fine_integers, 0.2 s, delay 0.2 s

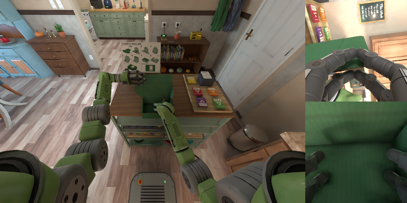R 598 -73 929, 68 -1 -74, -1 -100 0, 88, tips 18 -52 147, 18 52 146, -18 52 147, -18 -52 147. L 660 59 1161, 2 -100 0, -15 0 99, 0, tips 18 6 147, 18 -6 147, -18 -8 146, -18 4 147. Base. Head 0 50. Camera 106 1 1577, 64 0 -77, 0 -100 0
59830,-7336,92919,29236,-130,11382,8776,1841,-5204,14673,1842,5172,14647,-1842,5213,14687,-1842,-5245,14666,65963,5922,116070,15680,-1026,1336,0,1839,631,14693,1842,-594,14721,-1842,-836,14636,-1842,423,14664,0,0,0,14,8742

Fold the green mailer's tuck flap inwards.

59797,-7427,91535,29293,-146,11244,8771,1841,-5192,14675,1842,5176,14648,-1842,4227,14685,-1842,-4244,14795,65508,5962,115888,15163,-5034,5314,0,1839,319,14501,1842,-94,14421,-1842,-412,14445,-1842,-84,14445,-1,1,-1,27,8742
